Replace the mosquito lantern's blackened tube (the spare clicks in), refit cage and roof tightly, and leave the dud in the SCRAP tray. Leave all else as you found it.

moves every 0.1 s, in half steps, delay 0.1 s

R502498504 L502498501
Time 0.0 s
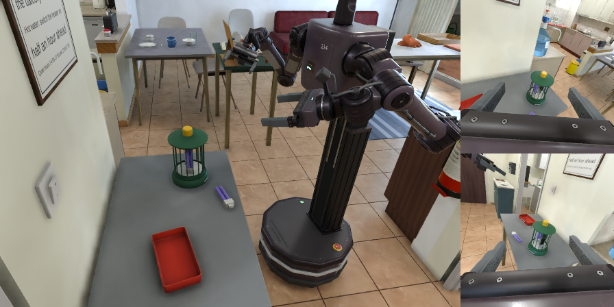C533 R510598570468521408408470525110e581635652 L530586437416530546543484589110e648599437

R503494502 L502494501
R502482501e498482499 L502480504e500480500
R500466503e501464498 L502464504e500464500
R502452504e497454500 L502452504e498452499
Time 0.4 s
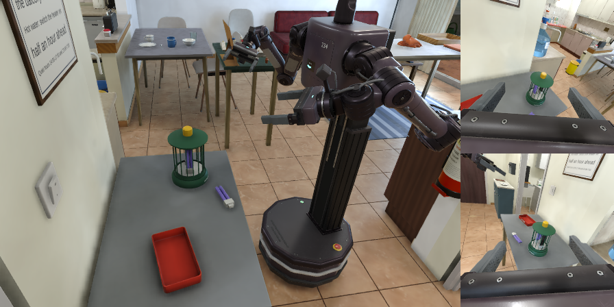C533 R510594570468521408408470525110e581631652 L530581437416530546543484589110e648595437

R503446502e489452504 L503446502e498450496
R502450501e492454504 L502448501e498452496
R500456503e499458502 L500454503e498456499
R502458504e500458500 L502456504e500458500
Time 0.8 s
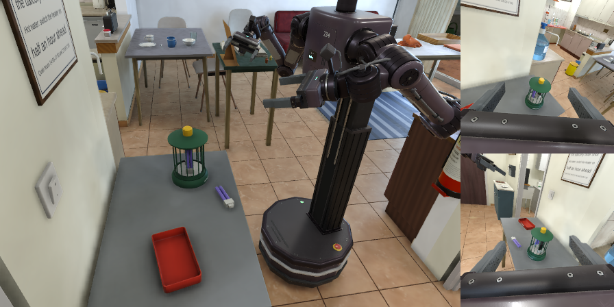C533 R510583570468521408408470525110e580622653 L530571437416530546543484589110e648585436

R503462502e504460498 L503462502e502460501
R503476502e511468496 L503478502e503468502
hold
hold
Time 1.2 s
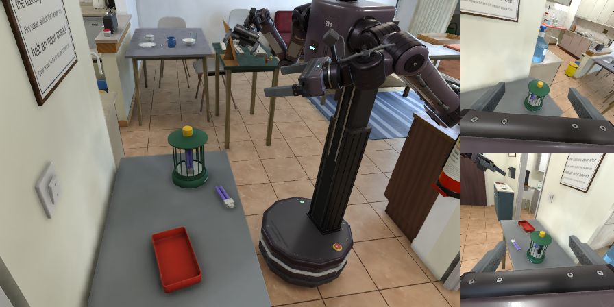C533 R511578570468521408408470524110e582615652 L530566437416530546543484589110e648579437

R500500503 L500498503
hold
hold
B502501501
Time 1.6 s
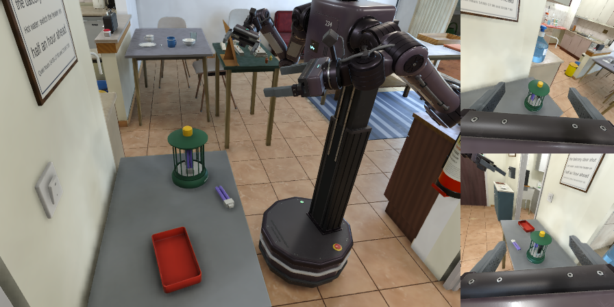C533 R510578570468521408408470525110e581615652 L530566437416530546543484589110e648579437

B508506506
B518514513
B528523520
B537529526
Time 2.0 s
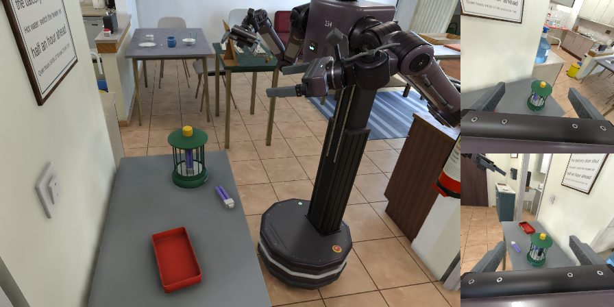C533 R506578560472521406407470521110e573615643 L531565429415530542540485591110e648579430

B543534531
B547538534
B548540535
B548540535
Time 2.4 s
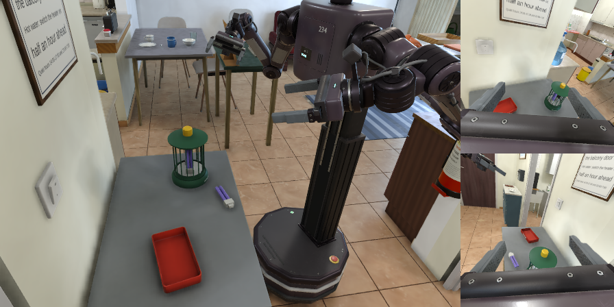C533 R492579525481522404405470512110e552615616 L530566396411530534530484594110e648579411

B546538534
B542534531
B535528526
B528522520
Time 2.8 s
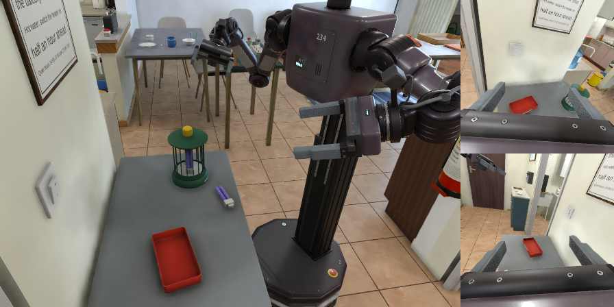C533 R486578494490522403405470503110e539615594 L534566369408530526522484596110e649579398

B519515514
B509507507
hold
hold
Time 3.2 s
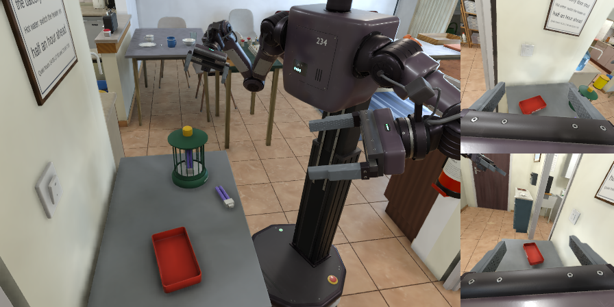C533 R483578483493522403405470500110e532615581 L536566360407530523519484597110e651580390

hold
hold
hold
hold
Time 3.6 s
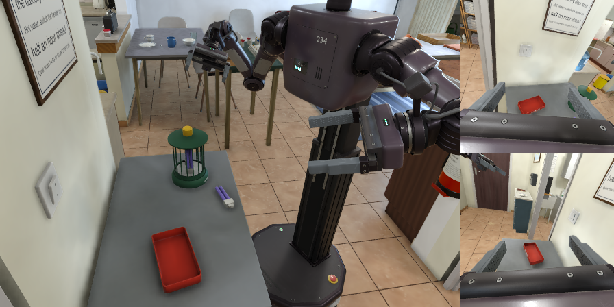C533 R483578484493521403405470500110e531615581 L536566360407530523519484597110e651579390

hold
hold
hold
R493504503502502490460e491486518 L495508517499502498460
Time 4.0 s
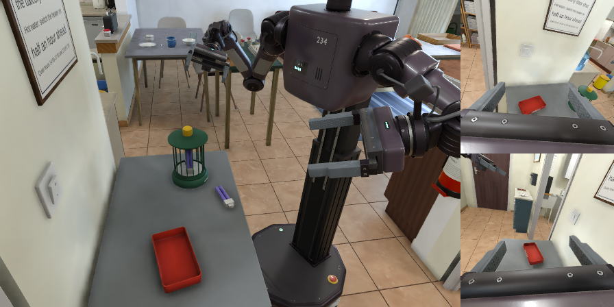C533 R484578483493521403405470500110e531615581 L536566360407530523519484597110e651579390

R482508499505506478460e480468536 L487522531499504498460
R469514499508510462460e466448550 L477538554497506497460
R460520499511514447500e451448542 L471550575495508497460
R453524499515520439500 L465560587493510495460
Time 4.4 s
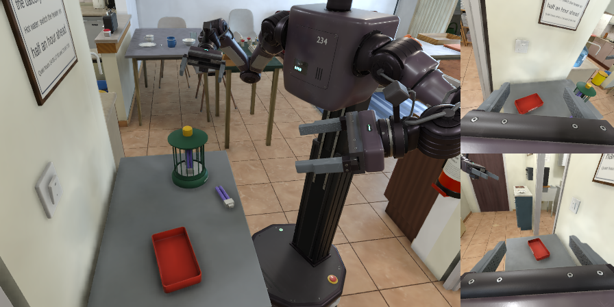C533 R478581483493528404401491504105e527609588 L533572368409532526522485596086e651581391

R452526500515524436460 L462566593495510494460
R456526499517528435467 L463568591495510494464
R459526500517530435500e446444515 L464568593493510495500
R463524499515532436500e449430520 L464568593493512495500
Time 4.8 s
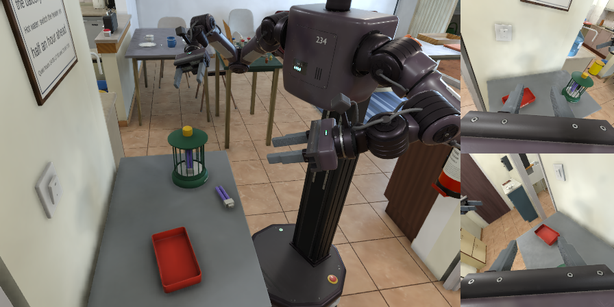C533 R467588482494545411414542527060e511595592 L523589391413538532530489595034e651585393

R466524499517534438500e452432513 L464566593495512497500
R467524501518538439500 L465566590495512497500
R470526501518540439500 L465568590493510495500e463504476
R473526501518544442500 L463568588493510495500e449534485
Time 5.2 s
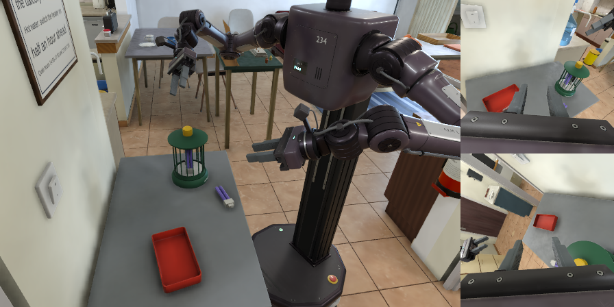C533 R459593481495559420452569554050e501582593 L514604411418543537537492592034e646584389

R477524503517546445500e464452490 L463568588493512495500e439562500
R481524502516546446500e465458485 L465568590493512495500
R485524504517548448500e465468479 L464568593493512495500
R489524506518550449500e466476474 L463568591493512495500
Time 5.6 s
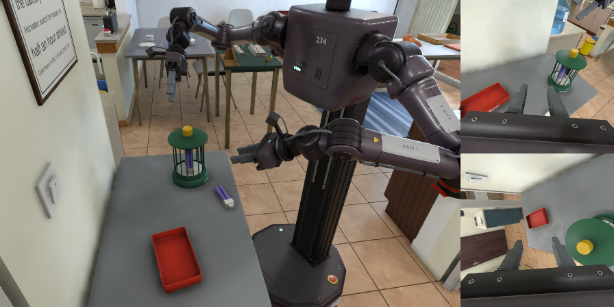C533 R455599481495570429498571570050e495574592 L507617428422547542544494590034e636594390

R491524505518554452500e469476474 L465566590493510495500
R493526503518556455500e470480473 L465566590493510495500
R497524505519556457500e471482470 L465566590492512496500
R499524506519558459500e471482467 L466566589493512498500
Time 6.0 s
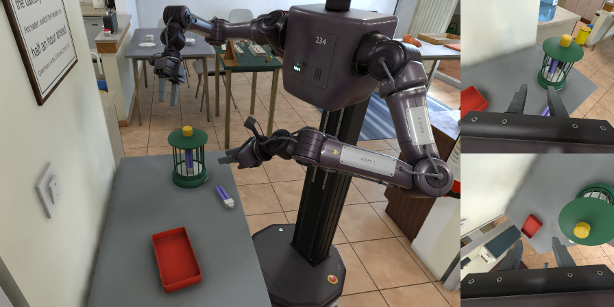C533 R452604483495581441550553568050e489569587 L498632448427552546551497586034e622609397

R502524506517560461500e475476472 L467568586495510497500
R508524507518560462500e476472473 L467564583495510497500
R509522508519562467500e476472470 L469556576495510497500
R512522506519564469500e476474468 L478542556495508497500
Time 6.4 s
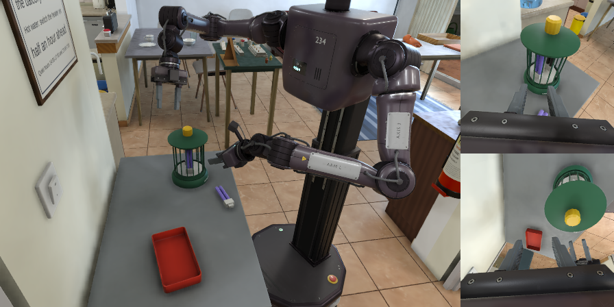C533 R452611484497590457591521537050e482562580 L489649469434556549559499580034e606619409

R515522506520564471500e478468469 L489526534
R519522508520566474500e478466469 L498512514
R522520508520568477500e482466471
R526522510521568481500e484460467 Le498492501
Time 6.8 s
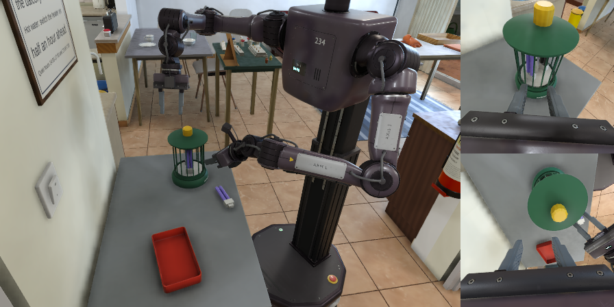C533 R455616486498596472599499489050e479555574 L487652474435557550561500580034e603620412

R527524511522568482500e485458468 L503500500500502500500
R529522510520570484500e486458460
R530520512521570488500e487456459
R533520512519566492500e491454463
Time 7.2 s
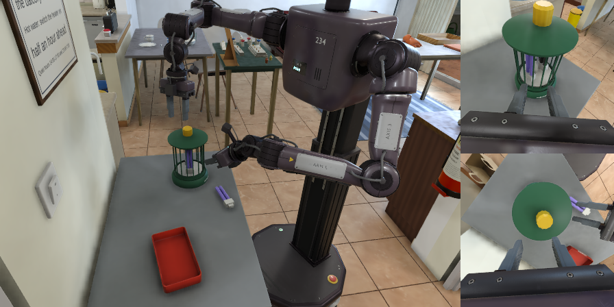C533 R460621488499599489580494441050e476545567 L487652474435558550561500579034e603620411

R533518509518560493500e493458462
R526512507513546497500e495466465
R518506506509528498500e498474476
R510502502504514499500
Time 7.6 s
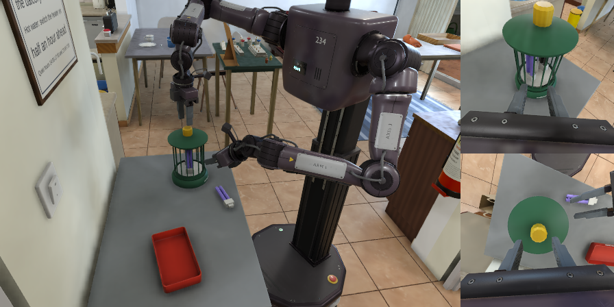C533 R466624490500600499555500416050e475537561 L487653474435558550561500579034e603620411

hold
R503500500
hold
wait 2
R506496501 L504498499
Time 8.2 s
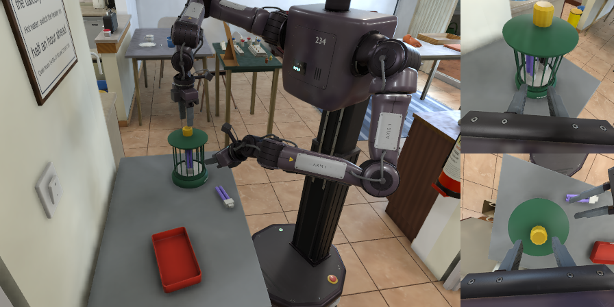C533 R466624490500600500553500415050e475537561 L487652474435558550561500579034e603620411

R507496499 L506496498
hold
hold
hold
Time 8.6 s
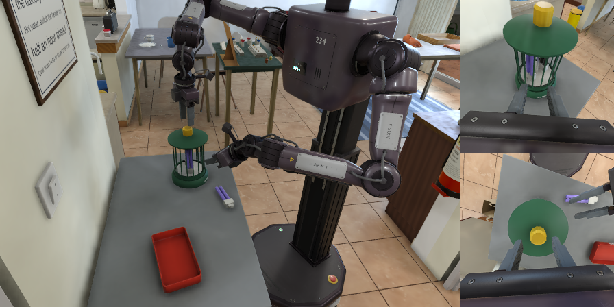C533 R466624490500600500553500415050e475537561 L487652474435558550561500579034e603620411

R502502499 L500500503500498500500
R502508499e499490493 L496502508500496500500
R503514497e498490488 L490504513500496500500
R503520497e497498487 L487506516498494501500
R502526499e496506488 L482508519
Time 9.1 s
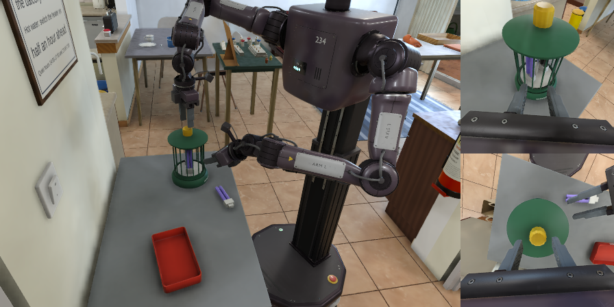C533 R466626490500600500553500415050e475536560 L486653475435558549560500580034e602621413

R503528500e495510491 L479508522501496502500
R504528499e495510491 L477508519
R503524500 L477508519
R503516500 L477506516
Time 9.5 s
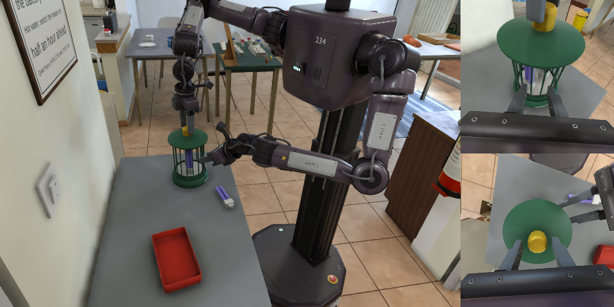C533 R466633490500600500553500415050e474538558 L480655480433557547557500582034e597623418

R504510499 L480506513
L486504511
L493502508
L500500503
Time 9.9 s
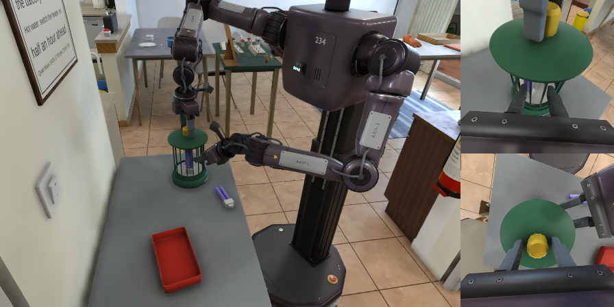C533 R466635490500600500553500415050e474539558 L475657483432557547557500582034e593623420

hold
R502498499500500500472 L503498500500500500480
hold
hold
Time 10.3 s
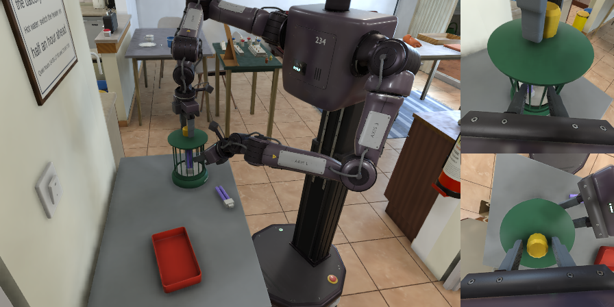C533 R466635490500600500553500415050e474539558 L475657484433557547557500582034e593623420

hold
hold
hold
hold
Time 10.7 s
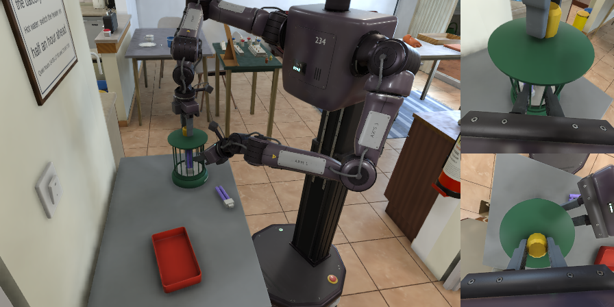C533 R466635490500600500553500415032e474539558 L475657483433557547557500582025e593623420

hold
L503504500
R504498499500492500500 L503508500
R504498499500452500500
R504498499500408500500e501486492
R503498500500390500500
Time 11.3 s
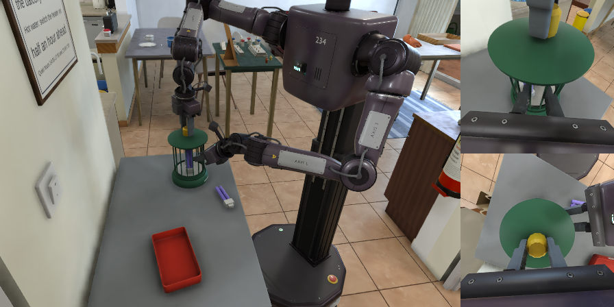C533 R466635490500600500579500439032e474537557 L475657484432557547557500582025e593623420

R503498500500386500500
R503498500500386500500e502482490
R503498500500386500500
R503498500500386500500e499500496
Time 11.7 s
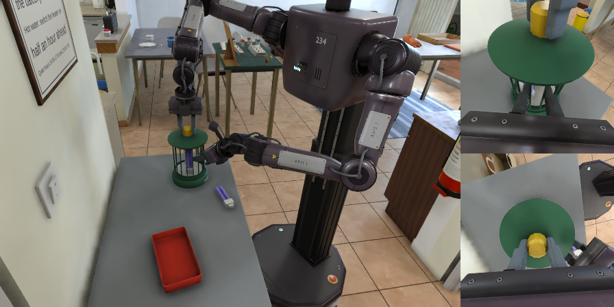C533 R466635490500600500600500510032e475535556 L475657484432557547557500582025e593623420

R503498500500388500500
R503498500500386500500
R503498500500386500500e499504498
R502498499500386500500
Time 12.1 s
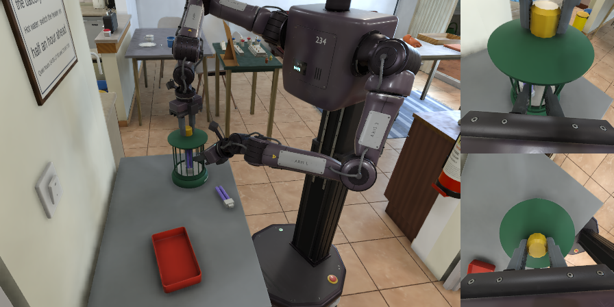C533 R466635490500600500557500582032e475534556 L475657484432557547557500582025e593623420

R502498499500386500500
R502498499500386500500e497504497
R502498499500386500500
R502498499500386500500
